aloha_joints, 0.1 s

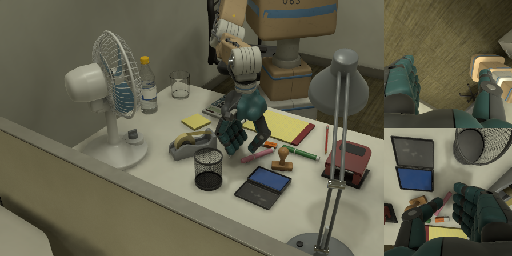R joints 54 30 50 27 -103 129, 673 -388 78, 2 2 -100, -67 -74 -3, 24, tips 0 -26 180, 43 24 183, 14 24 183, -14 24 183, -43 24 183. L joints -59 146 41 -10 81 -132, 472 701 325, 0 0 -100, 0 -100 0, 156, tips 0 97 180, 43 -93 183, 14 -93 183, -14 -93 183, -43 -93 183. Torso joints 451. Camera 1710 -717 815, -84 14 -53, 18 98 -3
[-1.022, 2.544, 0.708, -0.177, 1.418, -2.302, 1.00, 0.000, 0.097, 0.180, 0.043, -0.093, 0.183, 0.014, -0.093, 0.183, -0.014, -0.093, 0.183, -0.043, -0.093, 0.183, 0.945, 0.515, 0.877, 0.467, -1.804, 2.254, 0.15, 0.000, -0.026, 0.180, 0.043, 0.024, 0.183, 0.014, 0.024, 0.183, -0.014, 0.024, 0.183, -0.043, 0.024, 0.183, 0.451]

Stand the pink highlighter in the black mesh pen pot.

[-1.023, 2.544, 0.707, -0.177, 1.418, -2.302, 1.00, 0.000, 0.097, 0.180, 0.043, -0.093, 0.183, 0.014, -0.093, 0.183, -0.014, -0.093, 0.183, -0.043, -0.093, 0.183, 0.942, 0.506, 0.858, 0.449, -1.782, 2.334, 0.15, 0.000, -0.026, 0.181, 0.043, 0.023, 0.183, 0.014, 0.023, 0.183, -0.014, 0.023, 0.183, -0.043, 0.023, 0.184, 0.451]
